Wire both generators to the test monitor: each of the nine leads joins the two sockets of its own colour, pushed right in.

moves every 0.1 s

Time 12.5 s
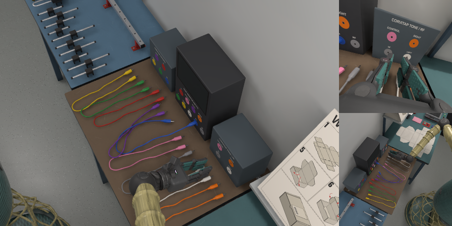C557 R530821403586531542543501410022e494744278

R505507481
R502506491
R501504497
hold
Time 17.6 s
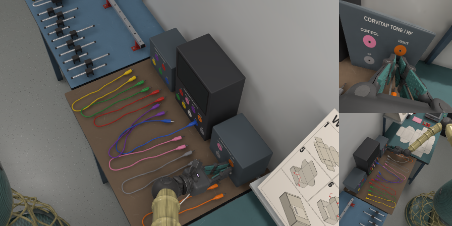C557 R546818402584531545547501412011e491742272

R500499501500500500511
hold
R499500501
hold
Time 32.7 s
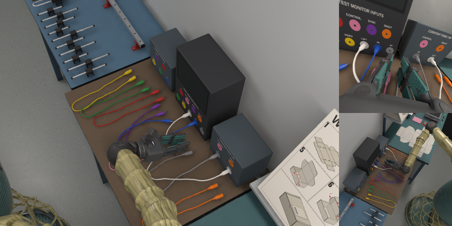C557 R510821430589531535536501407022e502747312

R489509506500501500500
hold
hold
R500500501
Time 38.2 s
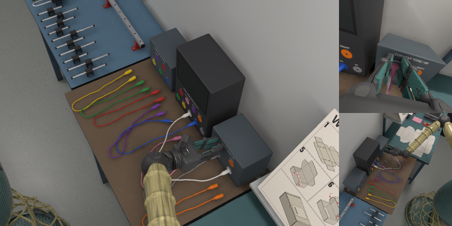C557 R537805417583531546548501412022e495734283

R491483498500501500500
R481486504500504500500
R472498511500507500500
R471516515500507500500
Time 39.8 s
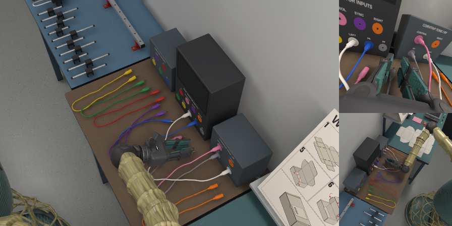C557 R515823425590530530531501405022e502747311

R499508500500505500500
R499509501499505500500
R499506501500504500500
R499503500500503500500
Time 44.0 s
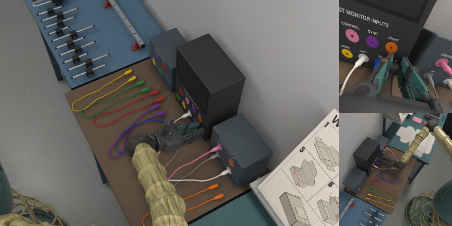C557 R524818441583531547549501413022e502742313

hold
hold
hold
R495490499
R489482501500501501500
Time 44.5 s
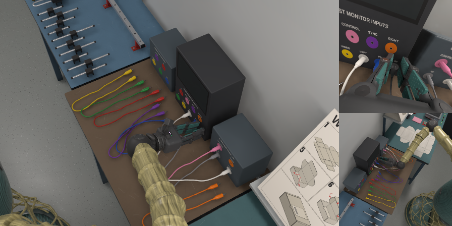C557 R523817441583531547549501413022e502741312

R477485512500502501500e501491518
R466495527500503500500e503498541
R460502536500503499500
R458506537500504500500
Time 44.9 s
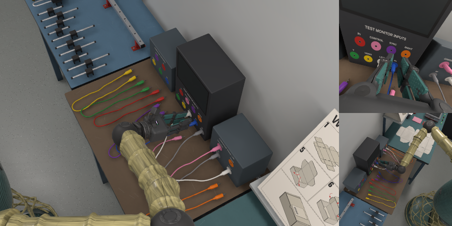C557 R513813448584531544546501411022e503740327

R458510534500504500500
R460513533500503500500
R466516528500503500500
R474515522
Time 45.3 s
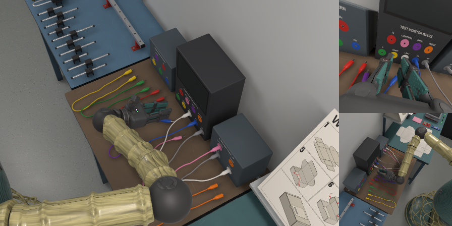C557 R494819463587531539541501409022e501748349

R484513513
R491510506500500500500
R497506502
hold
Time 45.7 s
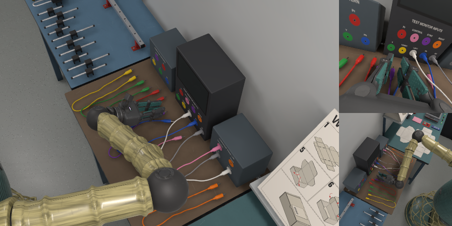C557 R489823467587531538540501408022e499752356

hold
hold
R500504500
R500508500500501500500
R500508500
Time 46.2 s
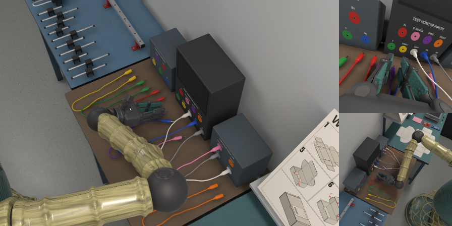C557 R490825467587531538540501408022e499753357

R500506500
hold
hold
R500500500500500500478
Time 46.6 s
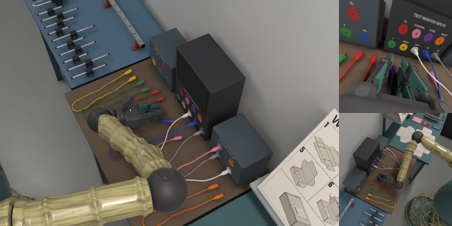C557 R490827467587531538539501408022e499755357

hold
hold
hold
hold
hold
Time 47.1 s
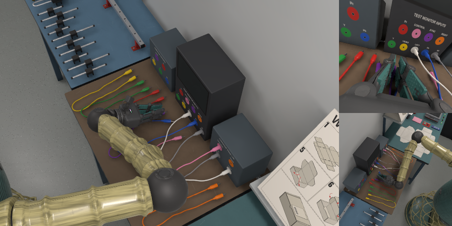C557 R490827467587531538539501408011e499755357

R504488496500499500500
R510476491500498500500
R520469483500497500500
R530468476500496499500
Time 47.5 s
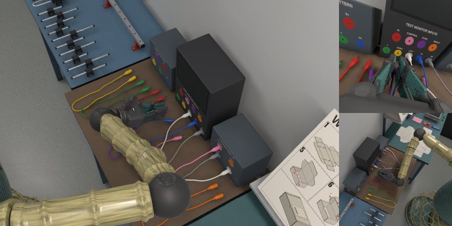C557 R493820464586531539541501409011e501748349

R533469474500495500500
R531472475500495500500e502471451
R524478482500496500500
R519484489
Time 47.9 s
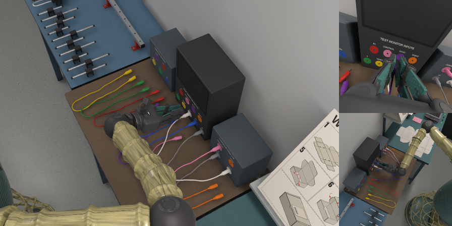C557 R507807453583531546548501412011e502736329

R514492496500499500500
R510497502
R506499503
hold
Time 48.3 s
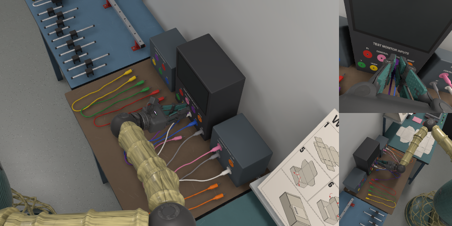C557 R512805453583531547549501413011e502734325

hold
hold
R502500501
R505500503
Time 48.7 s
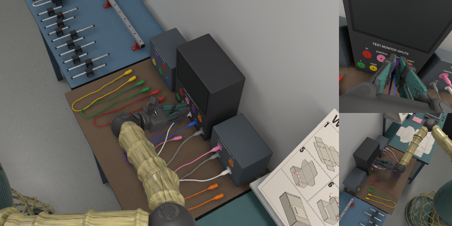C557 R512805453583531547549501413011e502734325

R506500504
R507500504
R508500505501500499500
R510500506
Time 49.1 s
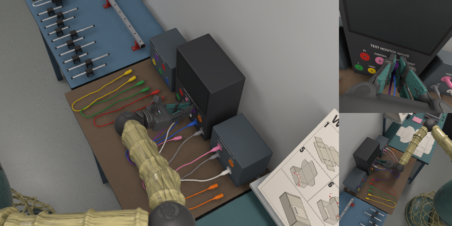C557 R515805454583530547549501413011e502735326

R510500506501500498500
R511500506
R509500505
hold
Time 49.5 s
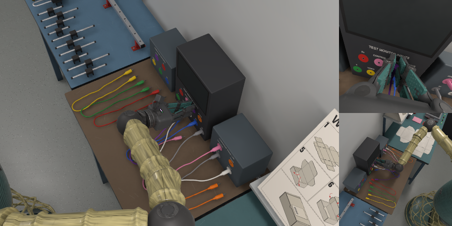C557 R516805455583531547549501413011e502735326

R504500502501501499500
R500500500500501500500
hold
hold
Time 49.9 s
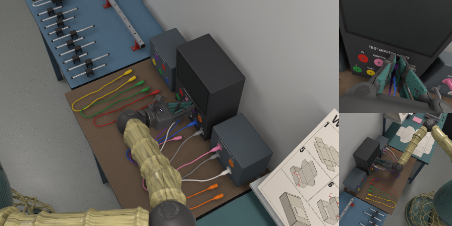C557 R516805455583531546548501413011e502735326

R500500500500500500511
hold
hold
hold
hold
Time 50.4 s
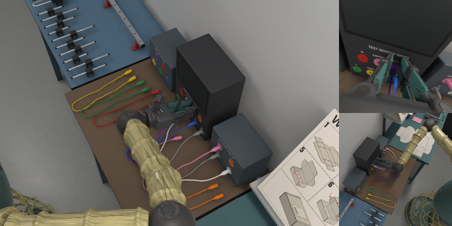C557 R516805455583531546548501413022e502735326

hold
R495489499
R490481498500502500500
R485485501500508500500
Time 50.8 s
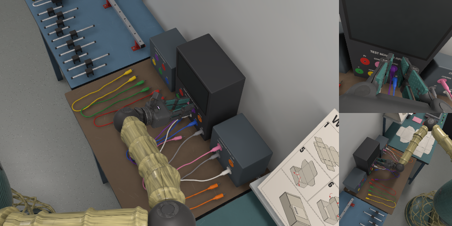C557 R514800454584531544546501411022e502732326

R480497506500515500500
R477508509500518500500
R476516509500519500500
R476530508500520500500
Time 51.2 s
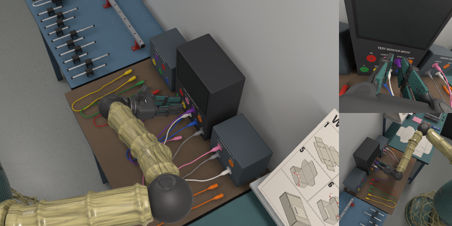C557 R506803457592531525526501403022e501737344

R477541508500520500500
R480543508499517500500
R483536506500514500500
R487525503500509499500e491520528
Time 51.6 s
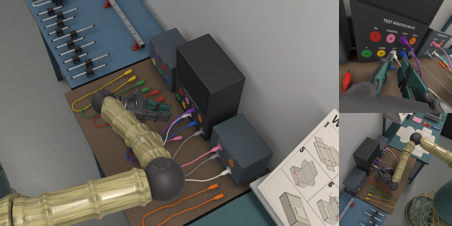C557 R497819460595532501500501400022e497754364

R492515502500505499500e494503519
R497506501500503500500
hold
hold
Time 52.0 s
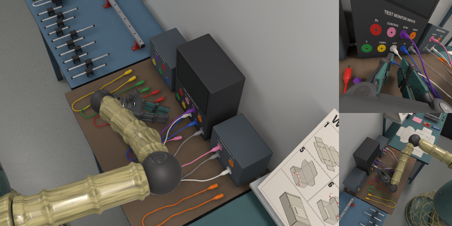C557 R495823460595531495495501400022e496755369

R500500500
R500500500500499500500
R502498498500494500500
R505497495500488500500
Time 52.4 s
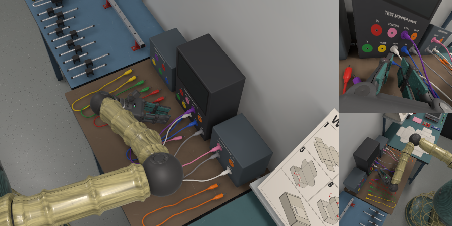C557 R496823460595531499499501400022e496754368

R506496492500485500500
R506497490500486500500
R507498488500489500500
R509500486500491500500
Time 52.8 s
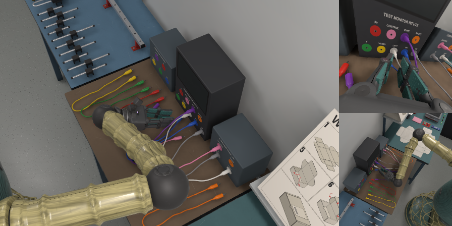C557 R498822456593531518518501402022e500747356

R509500487500493500500
R507500489500495500500
R504499495
hold
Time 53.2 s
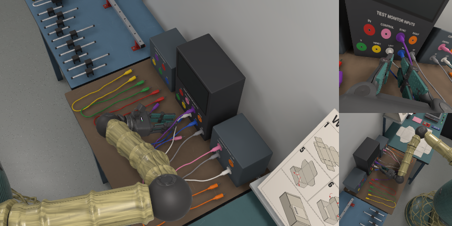C557 R502822452592531525526501403022e501744348

hold
hold
hold
hold
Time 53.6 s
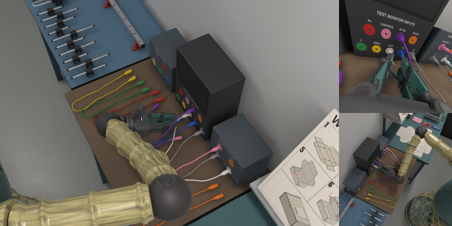C557 R502822452592531525526501403022e501744348

R500501500500499500500
R501503499500498500500
R503506498499497501500
R502508499499497501500
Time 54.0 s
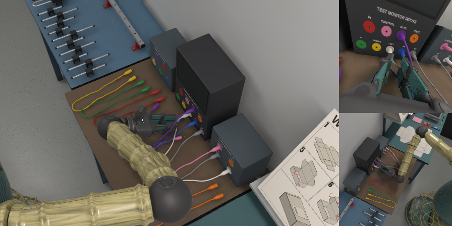C557 R502824451591532528529500404022e501744346

R501509500
R500508500
R500506500
hold
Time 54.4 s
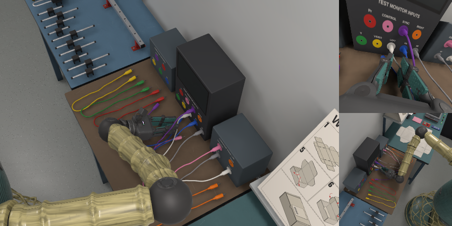C557 R502827451591532528530501405022e501746346

hold
R500502500501500499500
R500503500501500499478
hold
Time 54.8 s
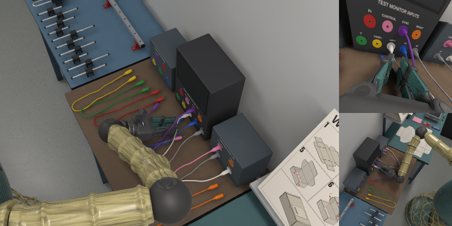C557 R502827451591530528529501404011e501747347

hold
hold
hold
hold
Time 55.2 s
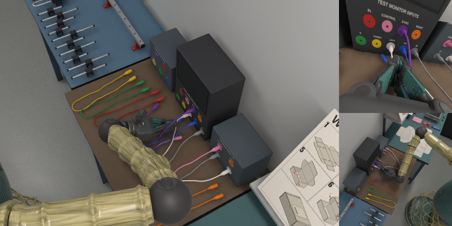C557 R502827451591530528529501404000e501747347

R499498501500500501522
R499495501
R500492501500499501500
R501492500499498502500
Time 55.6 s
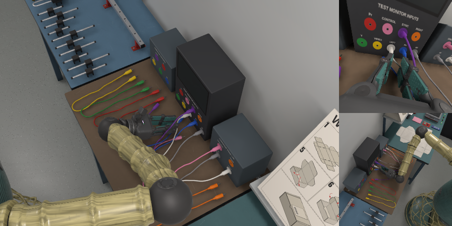C557 R502825451590531529530501405022e501746346

R501495498499498503500
R501499497499498503500
R501503497499498503500
R501507498499498503500
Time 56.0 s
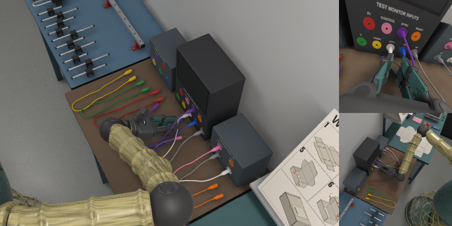C557 R503824450588535531533501406022e502743342

R501508499
R501508500500499501500
hold
hold
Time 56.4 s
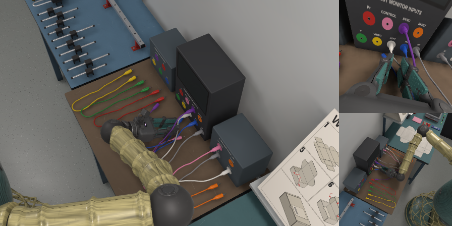C557 R503827450587537532534501406022e502744341

hold
hold
R500502499
R500502499500500500478
hold
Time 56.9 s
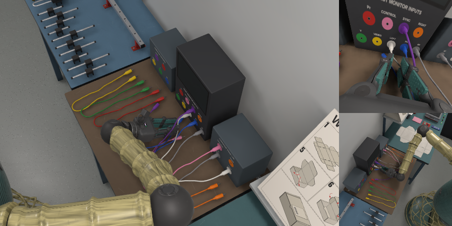C557 R503827450587537533535501406022e502745341

R500502500
hold
hold
hold
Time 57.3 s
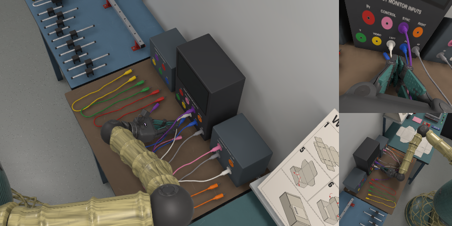C557 R503827450587537532534501406002e502745341

R496501501
R493500502500500499500
R492499502
R493499502
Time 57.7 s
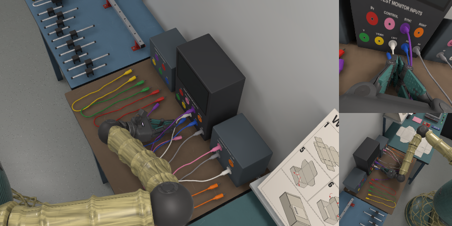C557 R500827451587536532534501406002e502745343

hold
hold
hold
hold
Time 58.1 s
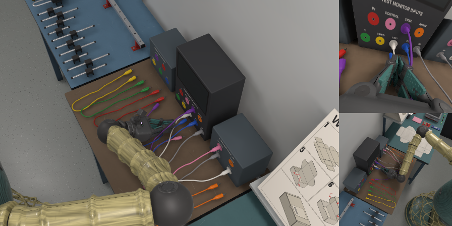C557 R500827451587536532534501406002e502745343

hold
hold
hold
hold
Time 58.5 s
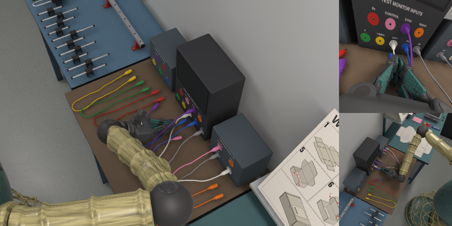C557 R500827451587536532534501406002e502745343

hold
R490499504501500499500
R479499509501499497500
R475499512501498497500e496502524
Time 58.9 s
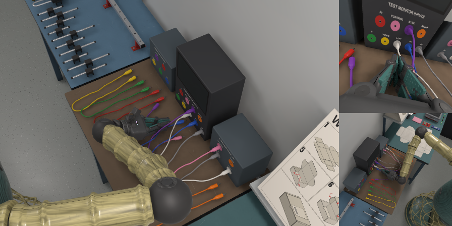C557 R494827453588534534535501406002e501746347

R476500513501497498500
R478500514501496498500
R479501514501496498500
R484501512500496499500
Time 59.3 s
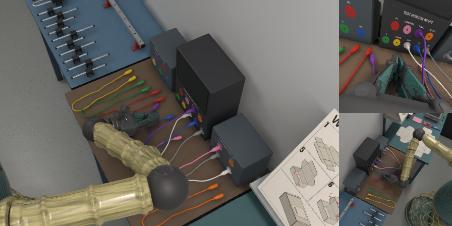C557 R485827459587531539540501409002e500747356

R489500508
R495499504500499500500
R498500501
hold
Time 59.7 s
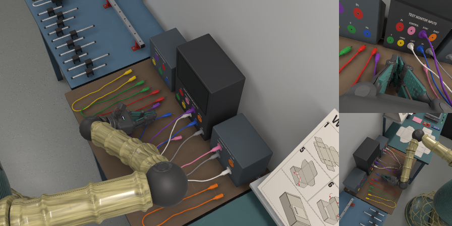C557 R483827460586531540542501409002e499748358

hold
hold
hold
hold
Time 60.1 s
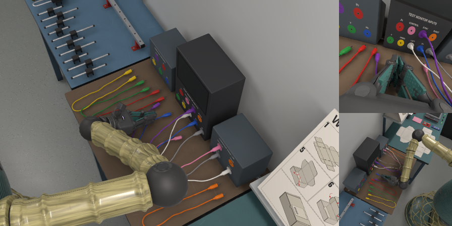C557 R483827460586531540542501409002e499748358

R500499500500500500519
hold
hold
hold
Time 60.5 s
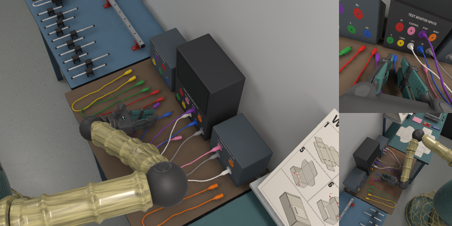C557 R483827460586531540542501409022e499748358

hold
hold
R502497501
R506491504
R512490507
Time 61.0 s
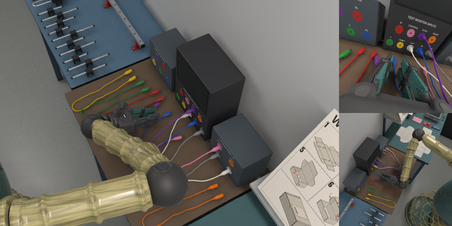C557 R485824461586531540542501409022e499746357

R516493509
R519497510
R519498510
R516499508
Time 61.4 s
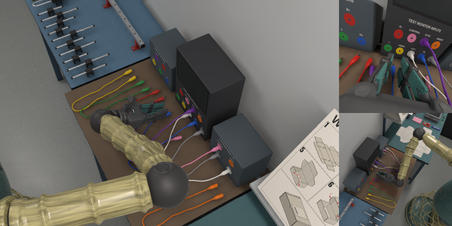C557 R493823466586531540542501409022e499744356

R511499506
R506499503
hold
R500500501
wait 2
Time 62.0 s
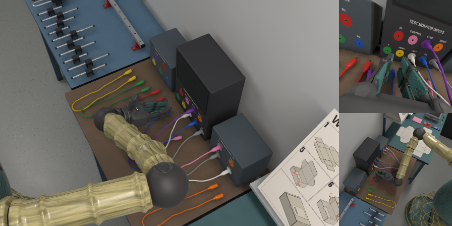C557 R496823467586531540542501409022e499744356

R500501498500496500500
R500503497499492500500
R501506497499493500500
R500508499
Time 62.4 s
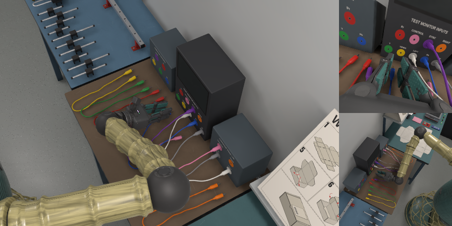C557 R496824466583531547549500413022e500743352

R500508500
R500506501
hold
hold
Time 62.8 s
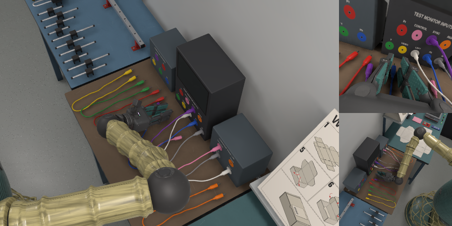C557 R496827466583531547549500413022e500745353

R499500500500499500478
hold
hold
R500499500
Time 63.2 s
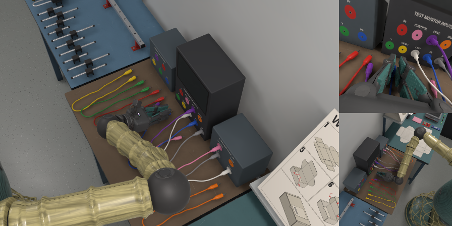C557 R496827466582531548550500413011e500745352

hold
hold
hold
R498489505
R495480513e497487510
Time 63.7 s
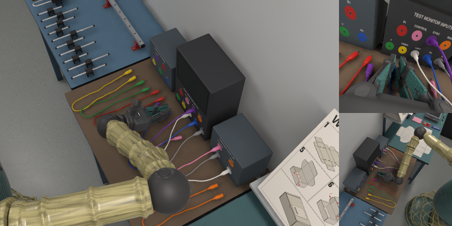C557 R496825467582531548550500414011e500744352

R489483528500501501500e493490527
R484491543
R482494549500501500500
R483495546
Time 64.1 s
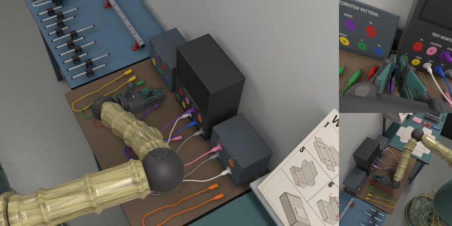C557 R490820483583532547549500413011e496742367

R487496536
R492497526
R500498516
R505499509
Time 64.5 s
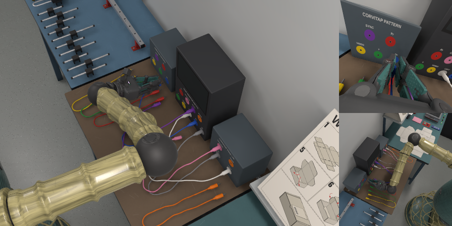C557 R486819494583532546549501413011e492744377

R505499504
hold
hold
hold
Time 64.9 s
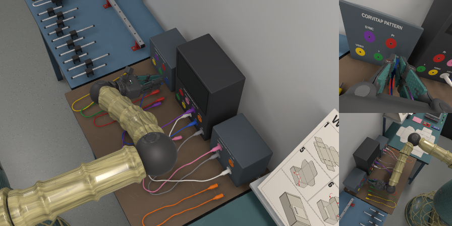C557 R488819496583532547549501413011e492744378

R503500500
R506500502500501500500
R507500503
R506499504501500499500
